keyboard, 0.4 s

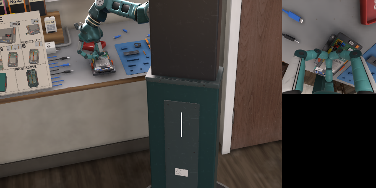R -241 947 1715, 1 100 -1, 97 0 25, 2, tips 0 -11 137, 8 4 137, -7 4 137. Base. Camera 979, -3 55 83, 100 5 0

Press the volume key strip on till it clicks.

> a1 f6 q2 x2
